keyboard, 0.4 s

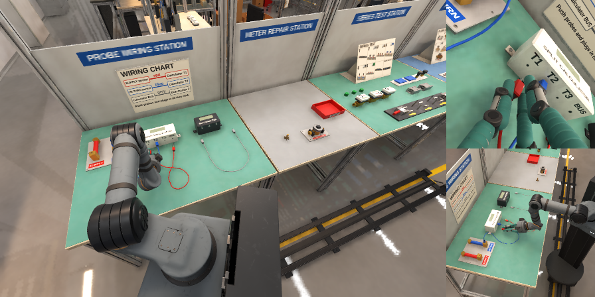R -413 804 647, -35 41 84, -16 -91 38, 18. Base. Camera 860, 0 76 64, 100 0 0

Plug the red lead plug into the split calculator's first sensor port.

> a13 f1 w30 x9
